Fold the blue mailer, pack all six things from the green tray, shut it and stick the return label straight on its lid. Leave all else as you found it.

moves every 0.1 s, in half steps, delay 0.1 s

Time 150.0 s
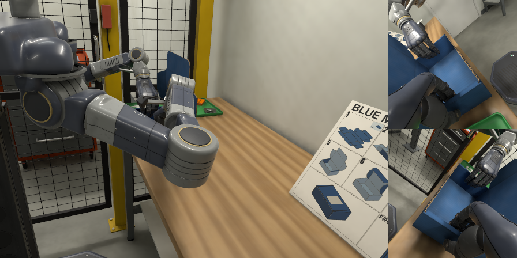C524 R477605462500600500460500592012t515531624i521558626m503558625r487559622l472558610e500564363 L453605517500600500460500592012t514467624i521441626m504440626r488439621l472442609e375580551

Rt500488500i500516499m501513500l500517500 Lt501513500m500486500r500487500
Ri500509499m500510500r500510500l501511499 Lr500490500l501490500
hold
Rm500503500 Lt500501500
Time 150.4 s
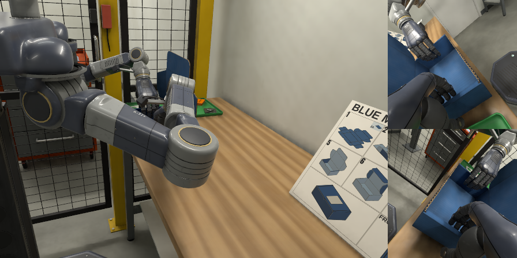C524 R477605462500600500460500592043t515517624i521577625m504574625r487574622l472577610e500564363 L453605517500600500460500592044t515482624i521423626m504424626r488424621l472423609e375580551

Rl500501500 Ll500499500
hold
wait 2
R499458496 L497454499
R500418489500502500500 L498414501500498500500e517454523
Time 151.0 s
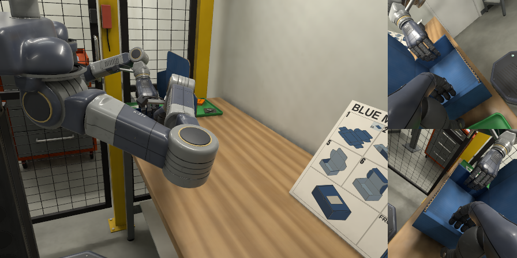C524 R478602462500600500460500592046t514517624i521577625m504577625r487577622l473580609e500563363 L453601517500600500460500592045t515483624i521423626m504423626r488422621l473421609e376579552

R510418470500510500500 L495424508499490498500e502458516
R523436453500518500500 L489452517499478498500
R535452435500526500500 L486474525499468498500
R544464424500532500500e459486419 L485488529499464498500
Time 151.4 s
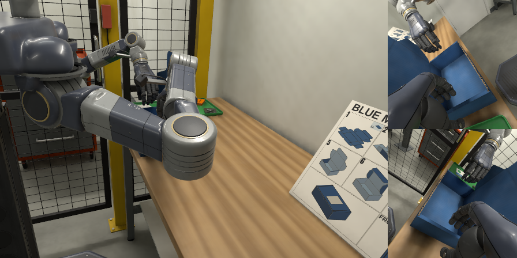C524 R481588455500600501469499595046t514517624i521578625m504577625r487577622l473580609e499556358 L452589520501600500450500586045t515483624i521423626m504423626r488422621l473421609e375573554

R547470420498534501500e452484420 L486494531499462498500
R549470420498534501500e449486427 L485496529499462498500
R549472420500534500500e444492431 L484496532499462498500
R549472420500534500500 L484494532499462498500
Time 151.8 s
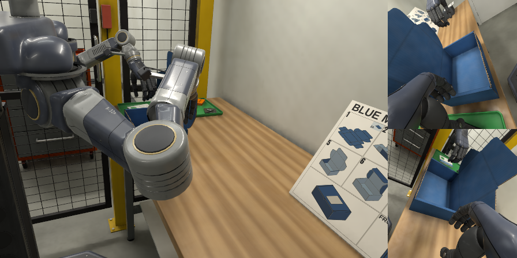C524 R492581437500600500495499600046t514517624i521578625m504577625r487577622l473580609e489554340 L449588527502600500427502569045t515483624i521423626m504423626r488422621l473421609e365574550

R547470420498534501500 L484494532501462497500
R544472425498532501500 L484494532499464498500e466498483
R527482453500520500500 L486494531499464498500e466496483
L486496531501462497500
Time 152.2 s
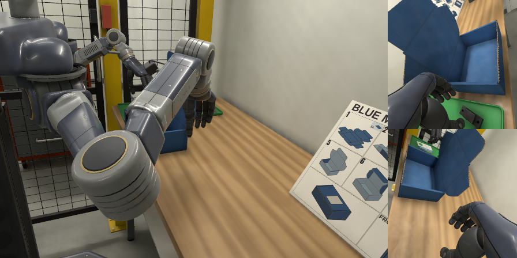C524 R502575421500600500519500598046t514517624i521578625m504577625r487577622l473580609e477553328 L446587534504600500411503545045t515483624i521423626m504423626r488422621l473421609e356575546

L484496532499462498500
R498500501 L485494534499462498500
L487492533499462498500
L487492528501464497500e498522488
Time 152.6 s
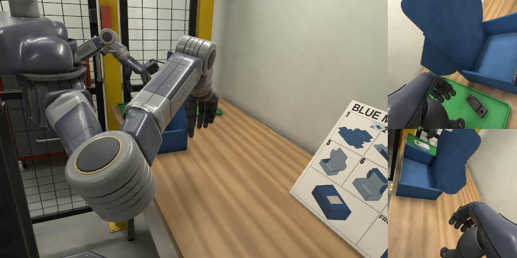C524 R502575421500600500520500598046t514517624i521578625m504577625r487577622l473580609e475553327 L443586542505600501402505518045t515483624i521423626m504423626r488422621l473421609e350576542

L491490527501464497500e516538492
L497486527499462498500e529538498
L502482527499462498500e532524505
L504482526499462498500
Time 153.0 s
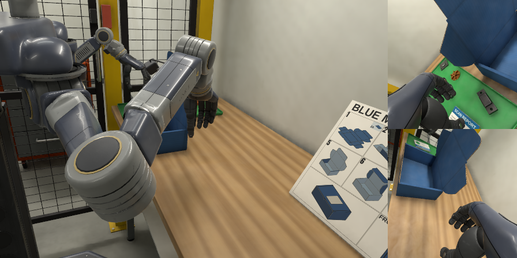C524 R502575421500600500520500598046t514517624i521578625m504577625r487577622l473580609e475553327 L442584548506600502401507489045t515483624i521423626m504423626r488422621l473421609e352582540

L507480525500464500500
L509476524502464499500
L509476524501462497500
L509478524501462497500
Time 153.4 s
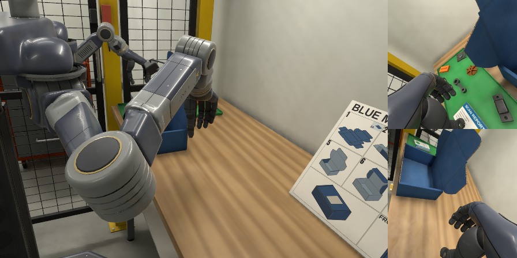C524 R502575421500600500520500598046t514517624i521578625m504577625r487577622l473580609e475553327 L444579554507600504408508462045t515483624i521423626m504423626r488422621l473421609e356580544

L509478524499462498500
L508478522499466498500
L503486514501478497500
hold
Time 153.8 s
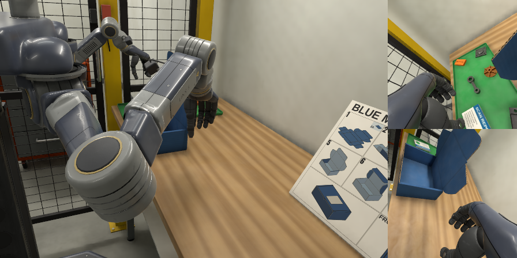C524 R502575421500600500520500598046t514517624i521578625m504577625r487577622l473580609e475553327 L446575559507600505421509439045t515483624i521423626m504423626r488422621l473421609e359574548

hold
hold
Lt500503501i500496501m500498500r500501500
Lt500512502i501486502m501491501r500513496l501507499
Lt500521500i502481501m501481501r501532477l503524492
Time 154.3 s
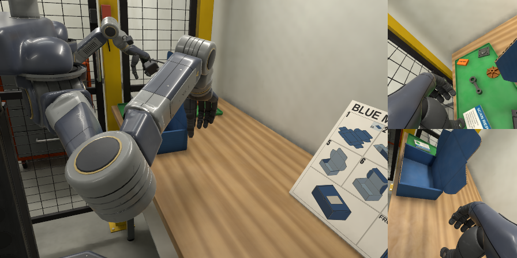C524 R502575421500600500520500598046t514517624i521578625m504577625r487577622l473580609e475553327 L446575560507600506422509438049t515485625i521421626m504422626r488423621l473421609e360573549

Lt500524498i503477498m502475500r502535457l506539472
Lt500518497m502480499r503523454l505531458
Li501491498r501507468l502514462
Ll500502478
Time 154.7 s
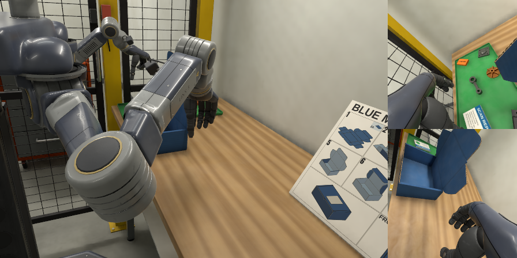C524 R502575421500600500520500598046t514517624i521578625m504577625r487577622l473580609e475553327 L446575559507600506422509438096t515509624i524397625m506398626r490460581l478459583e360573549

Ll501500495
L503500501500502500500t500497501i500502501m500502500r500499498l501500496
L515512507499516503500t500497501l501500498e507502502
L533524513499530503500t500497501i500504500m500503499l500500497e511510502
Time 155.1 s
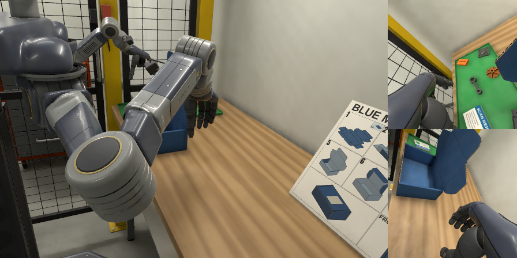C524 R502575421500600500520500598046t514517624i521578625m504577625r487577622l473580609e475553327 L447575560507600506422509438096t515512623i524396625m507394626r490460567l479461562e360573549

L541530517499536503500t500496501i500503500m500504500e518514502
L541530517501538502500i500501500m500501500
L539528517501538502500t500489502i500504501m500505500r500500498l500500498
L541528517501538502500t500496500i500505500r500501500l501500500
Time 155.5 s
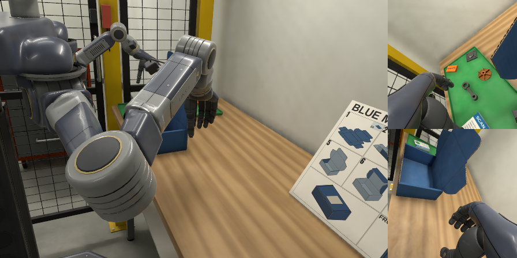C524 R502575421500600500520500598046t514517624i521578625m504577625r487577622l473580609e475553327 L455581563506600503409507460093t515507625i524400625m506398625r490459566l478461559e363576549

L541528517501538502500m500505500r500500501
L541530517501536502500t500500499i500502499m500505500r500500501
L541528517501536502500t500498499i500504500m500505500
L539528517501536502500t500497500i500505500m500505500
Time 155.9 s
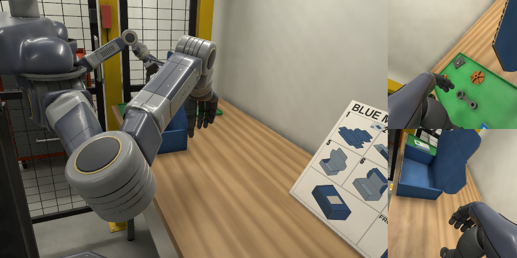C524 R502575421500600500520500598046t514517624i521578625m504577625r487577622l473580609e475553327 L465589568504600502401504491081t515502625i524405625m506405625r490460566l479461559e373577552

L539528517501536502500t500496500i500505500m500505500
L541528517501538502500t499495500i500505500m500505500
L541526517501538502500i500505500m500505500e554482514
L540528515501536502500t500493500i500505500m500505500
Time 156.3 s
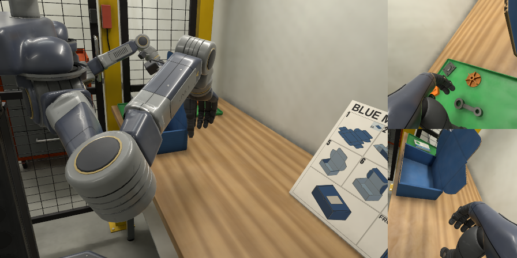C524 R502575421500600500520500598046t514517624i521578625m504577625r487577622l473580609e475553327 L473594571503600500401502516072t515498625i523411625m506410625r490460566l479461559e381576553

L540528515501536502500t500496500i500505500m500505500
L537526514501534502500t500496500i500504500m500505500
L522514509501522502500t500496500i500503500m500504500
Lt500496500
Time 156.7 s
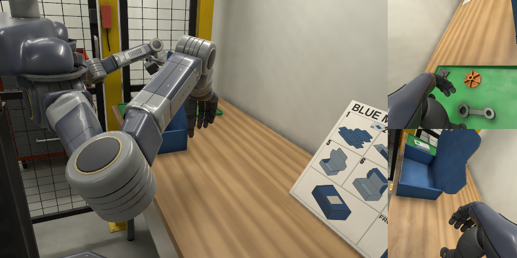C524 R502575421500600500520500598046t514517624i521578625m504577625r487577622l473580609e475553327 L482601575501600500409501542060t515492624i523417625m506416625r490460566l479461559e395572555

L497498499t500496500i500503500m500502500
Lt500498500i500501500m500501500
L497506499
L500532500i500499500
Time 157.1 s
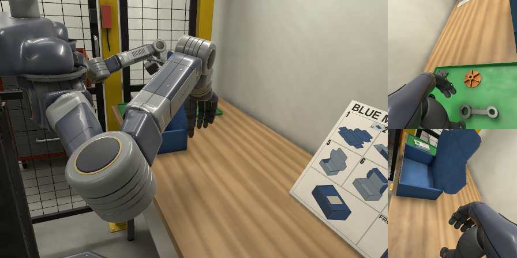C524 R502575421500600500520500598046t514517624i521578625m504577625r487577622l473580609e475553327 L483601575500600500411500545053t515488624i523420625m506419625r490460566l479461559e396572555

L500558500m500499500
L499558498
L499542498e498514494
L497520499
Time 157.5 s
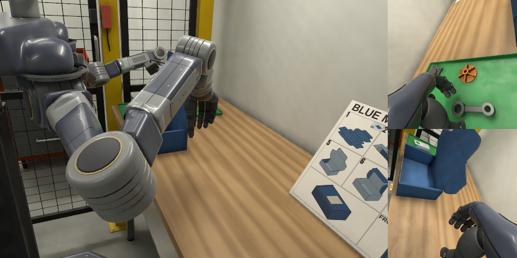C524 R502575421500600500520500598046t514517624i521578625m504577625r487577622l473580609e475553327 L483611575500600500411500545053t515487625i523419625m506419625r490460566l479461559e396577553

L497504499
hold
Lt500496500i500504500m500504500
Lt500488500i500512500m500512500
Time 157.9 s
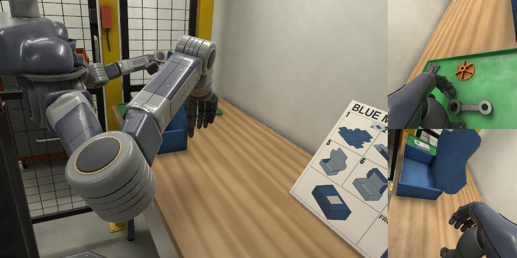C524 R502575421500600500520500598046t514517624i521578625m504577625r487577622l473580609e475553327 L483614575500600500411500545054t515487625i523419625m506418625r490460566l479461559e396577553

Li500512500m500512500
Lt500489500i500512500m500512500
Lt500491500i500505500m500505500
Lt500496500i500505500m500505500
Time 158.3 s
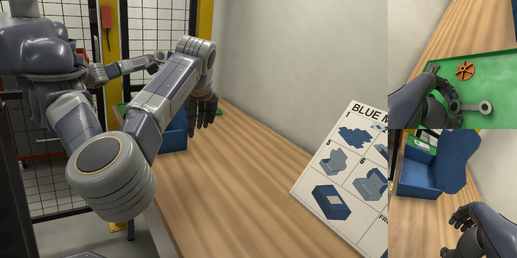C524 R502575421500600500520500598046t514517624i521578625m504577625r487577622l473580609e475553327 L483614575500600500411500545028t515476625i524433626m506432625r490460566l479461559e396577553

Lt500498499i500502499m500502499
Lt501493497i499505498m500504498r500500498l500500498
Lt501487496i499506498m500506497r500500497
Lt501486496l501500497
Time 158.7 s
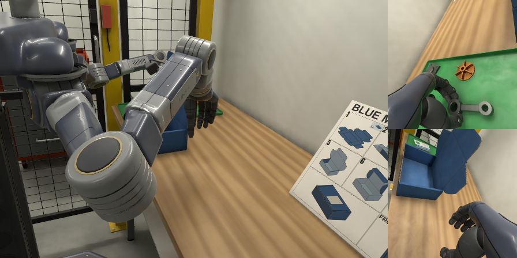C524 R502575421500600500520500598046t514517624i521578625m504577625r487577622l473580609e475553327 L483614575500600500411500545026t515475624i523434625m506433625r490460565l479461559e396577553

L497496499t501491498i500504499m500504499r500500497
L497486499r500500497l501499497
L497472499
L499446498i499505499r500500497l500500498
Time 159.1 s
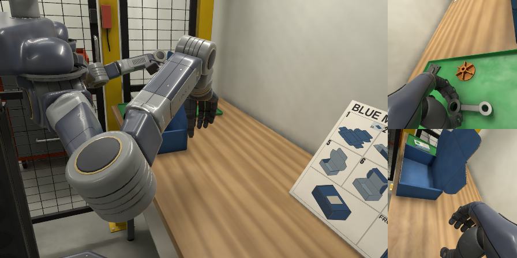C524 R502575421500600500520500598046t514517624i521578625m504577625r487577622l473580609e475553327 L483612575500600500411500545025t515474624i524434625m506433625r490460561l479460555e396577553

L499428498l500500498
L499448498r500499497l500500498
hold
L497498499r500499498l500499498
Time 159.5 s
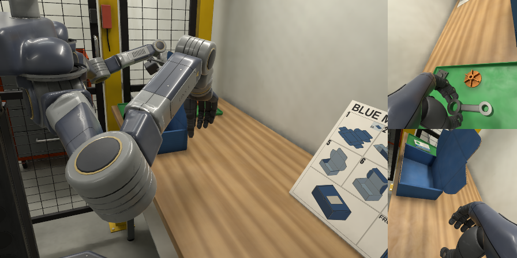C524 R502575421500600500520500598046t514517624i521578625m504577625r487577622l473580609e475553327 L483601575500600500411500545025t515474624i524434625m507433625r490460558l479460553e397572555

hold
L492496495500498500500
L462488474501490504500r499499499l500499499e460508500
L431480453501480508500e426514498
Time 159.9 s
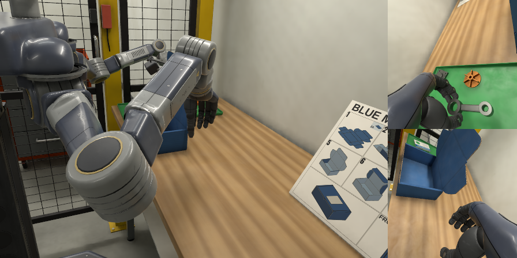C524 R503575421500600500520500598046t514517624i521578625m504577625r487577622l473580609e475553327 L482601574500600500410500543025t515474624i524434625m507433625r490459557l478459551e396572555

L414474443502476510500e416516493
L413474441500476511500t500489498i499506499m500506498r500498499e423514489
L416476442500474511500t500488497i499507498e428510485
L416476442500474511500t501487497m499507498e432506483
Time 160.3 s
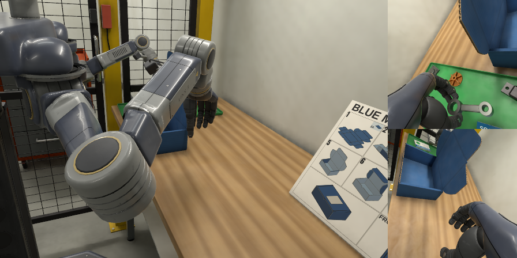C524 R502575421500600500520500598046t514517624i521578625m504577625r487577622l473580609e475553327 L464596562493600501404493527025t515474624i524434625m507433625r490457556l478458551e379575553

L417476439500476511500e438502483
L425476438500476511500e447498484
L448480430500476511500m500506498e467492491
L472484421500476511500e491484504
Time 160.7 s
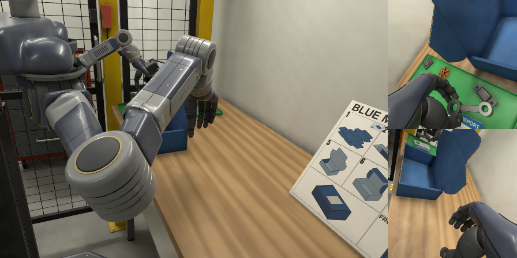C524 R502575421500600500520500598046t514517624i521578625m504577625r487577622l473580609e475553327 L447591549486599500401486508025t515474624i523435625m506434625r490457556l478458551e364576549

L501488412501476513500
L524492405502476510500
L537494405502474506500
L541492410501472502500e587460531
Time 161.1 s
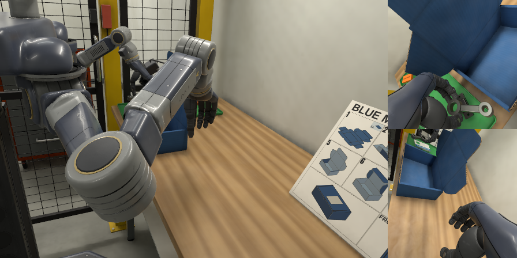C524 R502575421500600500520500598046t514517624i521578625m504577625r487577622l473580609e475553327 L448589530479598498403479490025t515474624i523435625m506434625r490457556l478458551e368572552

L543492415502468495500e591454525
L546494418504466488500e591434519
L547494420505466485500e604430510
L548494422505466485500e620422495
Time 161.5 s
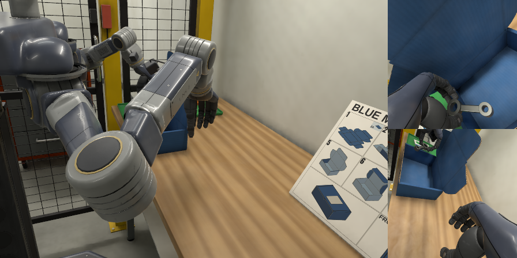C524 R502575421500600500520500598046t514517624i521578625m504577625r487577622l473580609e475553327 L459588511484599496407484466025t515474624i524435625m506434625r490457556l478458551e388560558

L550496423505466485500e626400478
L548496424505466485500e628402460
L546502429505466485500e623414441
L540514436503468486500e608426429
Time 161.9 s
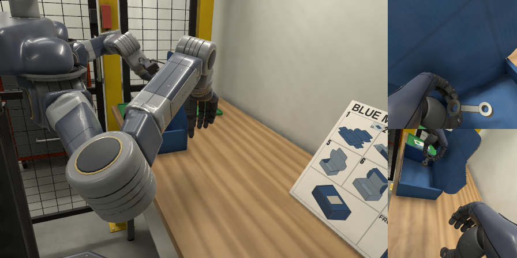C524 R503575420500600500520500598046t514517624i521578625m504577625r487577622l473580609e475553327 L470587495495600499417495444025t515474624i523435625m506434625r490457556l478458551e415541554

L526542456501478491500e573454445
L513570478e544502469
L502588495e527538488
L498590501e521550494
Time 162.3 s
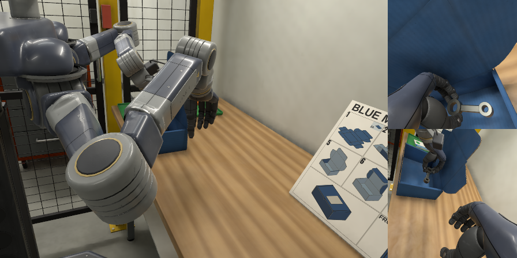C524 R503575420500600501520500598046t514517624i521578625m504577625r487577622l473580609e475553327 L476599486500600500425500433025t515474624i523435625m506434625r490457556l478458551e433532543

L498570501e515540494
L497548499t501490498i499504499m500504499
L496526500502500499500t500497500i500501500m500502500
L496510501t500501500i500499500m500499500
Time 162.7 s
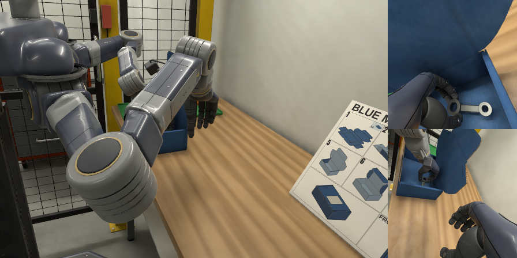C524 R503575420500600500520500598046t514517624i521578625m504577625r487577622l473580609e475553327 L476613487500600500425500434025t515474624i523434625m506434625r490457556l478458551e436540542

L498502501t500502500i500498500m500498500
Lt500503500i500497500m500497500
Lt500504500i500496500m500496500
Lt500505500i500494500m500494500r500502504l500501504
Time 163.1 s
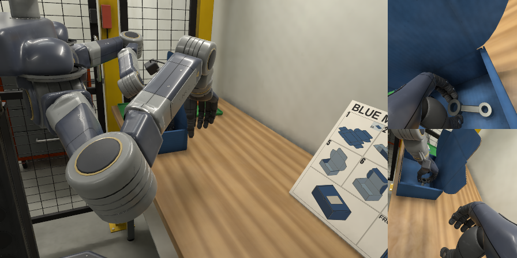C524 R503575420500600500520500598046t514517624i521578625m504577625r487577622l473580609e475553327 L476614487500600500425500434031t515477624i523432625m506431625r490457556l478458551e437541541

Lt500503500i500494500l500501503
Li500496500r500502507l501502506
Ll500501503
hold
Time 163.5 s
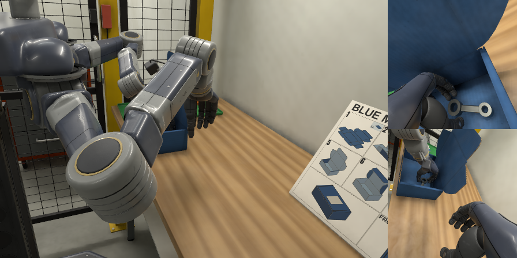C524 R503575420500600501520500598046t514517624i521578625m504577625r487577622l473580609e475553327 L476614487500600500425500433040t515481624i524426625m506426625r490459561l478460555e437541541

Lr500500502l500500502
L499498503r500500502
Lr500500502
Ll501500502
Lm500499500r500501501
